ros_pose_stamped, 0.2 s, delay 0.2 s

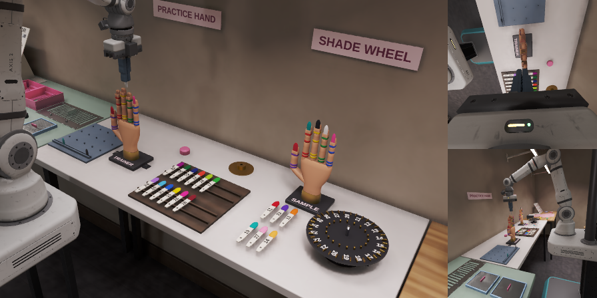R 498 59 1105, 0 0 -100, 100 1 0, 1. Base. Camera -357 -896 1558, 72 49 -49, 58 -82 4
pose: {position: {x: 0.4984, y: 0.0588, z: 1.1046}, orientation: {x: 0.705, y: 0.710, z: 0.001, w: 0.000}}
gripper: {position: 0.0012}
base: {forward: 0.0000, left: 0.0000, turn_left: 0.000}

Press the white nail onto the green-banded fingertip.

pose: {position: {x: 0.4999, y: 0.0558, z: 1.0989}, orientation: {x: 0.705, y: 0.710, z: -0.001, w: 0.003}}
gripper: {position: 0.0002}
base: {forward: 0.0002, left: 0.0000, turn_left: 0.000}
